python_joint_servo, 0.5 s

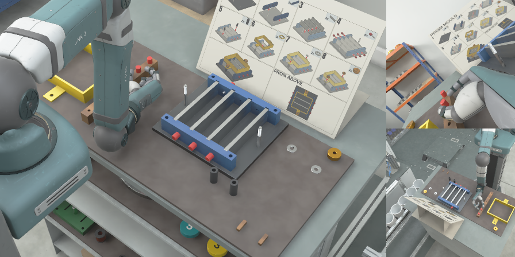R joints -18 90 105 -99 85, 541 191 53, 57 81 -13, 82 -57 0, 15, tips 15 25 124, 15 68 125, 6 43 75. Torso joints 836. Base. Camera -243 -623 1079, 52 42 -74, 63 -78 0
arm.servo_j([-0.311, 1.578, 1.828, -1.728, 1.490])
arm.gripper.move(0.015)
arm.move_thumb(0.015, 0.025, 0.124)
arm.move_index(0.015, 0.068, 0.125)
arm.move_middle(0.006, 0.043, 0.075)
torso.move(0.836)
base.move(0.000, 0.000, 0.000)

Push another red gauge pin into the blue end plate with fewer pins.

arm.servo_j([-0.324, 1.579, 1.800, -1.695, 1.488])
arm.gripper.move(0.013)
arm.move_thumb(0.015, 0.028, 0.124)
arm.move_index(0.015, 0.065, 0.125)
